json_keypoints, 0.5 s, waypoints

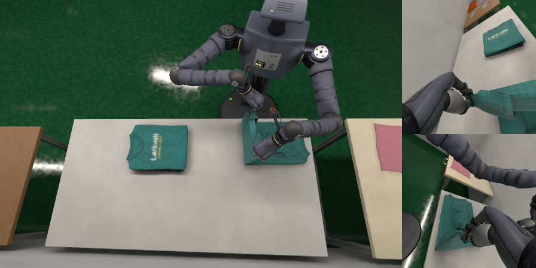R 362 1 1077, 0 0 -100, 15 99 0, 0, tips 13 38 126, 21 50 126, 4 52 126, -13 48 122, -27 49 109. L 591 81 1077, 1 0 -100, -70 71 0, 0, tips 15 -39 124, 22 -52 126, 6 -52 127, -12 -47 122, -28 -49 109. Base. Camera 920 -26 2107, -30 -16 -94, -32 95 -6
{"right": {"points": [362.0, 0.9, 1197.2, 360.1, -9.1, 1077.2, 363.2, 10.7, 1077.2], "thumb": [12.8, 37.6, 125.7], "index": [21.1, 50.1, 125.5], "middle": [4.0, 52.4, 126.0], "ring": [-13.0, 47.8, 121.6], "little": [-27.5, 48.6, 109.3]}, "left": {"points": [590.2, 80.8, 1197.3, 583.9, 88.4, 1077.3, 597.9, 74.2, 1077.4], "thumb": [14.8, -38.6, 124.4], "index": [21.6, -51.6, 125.9], "middle": [6.3, -52.4, 126.5], "ring": [-12.5, -46.7, 121.8], "little": [-27.5, -48.7, 109.4]}, "base": [0.0, 0.0, 0.000]}

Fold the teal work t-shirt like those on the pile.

{"right": {"points": [360.5, -33.7, 1197.9, 357.4, -43.6, 1078.0, 362.3, -24.2, 1077.9], "thumb": [17.8, 70.1, 111.9], "index": [19.5, 34.5, 118.5], "middle": [4.1, 43.2, 121.8], "ring": [-12.7, 47.7, 122.0], "little": [-27.4, 48.6, 109.3]}, "left": {"points": [595.2, 24.4, 1198.1, 589.5, 32.4, 1078.1, 602.1, 16.9, 1078.1], "thumb": [20.5, -76.9, 102.9], "index": [18.5, -29.1, 115.3], "middle": [5.0, -38.3, 119.6], "ring": [-12.5, -47.4, 121.8]}, "base": [0.0, 0.0, 0.085]}
